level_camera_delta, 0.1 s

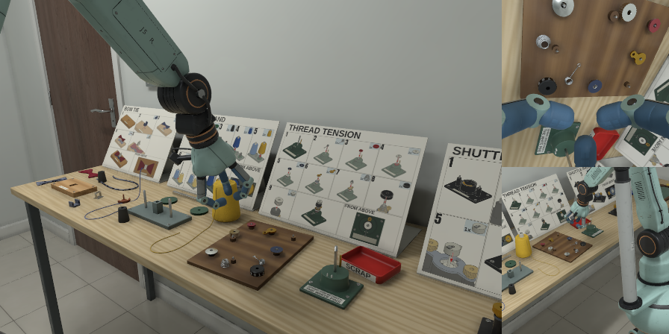R -50 288 743, 28 92 26, 73 -39 56, 21, tips 0 -19 133, 16 9 133, -16 9 133. Camera 459, -1 28 96, 100 2 0

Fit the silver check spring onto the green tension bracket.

R523522486496518511500t500500500i500500500m500500500
